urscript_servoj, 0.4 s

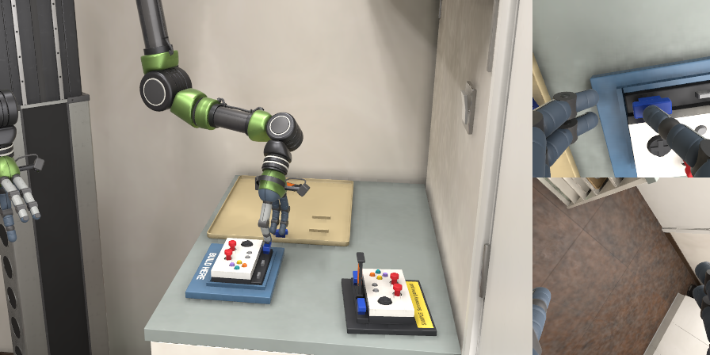R joints 0 -35 130 0 -99 0, 309 -221 1003, 58 0 -82, 82 0 58, 126, tips 0 -75 146, 12 74 147, -12 74 147. L joints 21 3 82 40 -82 91, 479 299 900, 0 0 -100, 46 -89 0, 40, tips 0 29 145, 12 -28 147, -12 -28 147. Torso joints 823. Base. Camera 1600 -653 1534, -73 61 -32, 64 77 0
servoj([-0.0021, -0.6181, 2.2657, -0.0017, -1.7290, 0.0061]) # right
rq_move(0) # right
set_thumb([0.000, -0.075, 0.146]) # right
set_index([0.012, 0.074, 0.147]) # right
set_middle([-0.012, 0.074, 0.147]) # right
servoj([0.3700, 0.0450, 1.4330, 0.7049, -1.4297, 1.5888]) # left
rq_move(174) # left
set_thumb([0.000, 0.029, 0.145]) # left
set_index([0.012, -0.028, 0.147]) # left
set_middle([-0.012, -0.028, 0.147]) # left
set_torso([0.823])
set_base([0.000, 0.000, 0.0000])

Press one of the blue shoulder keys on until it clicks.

servoj([-0.0087, -0.6133, 2.2645, -0.0024, -1.7339, 0.0127]) # right
servoj([0.3692, 0.0603, 1.3504, 0.7079, -1.3804, 1.5490]) # left
rq_move(170) # left
set_thumb([0.000, 0.031, 0.146]) # left
set_base([0.000, 0.000, 0.0001])
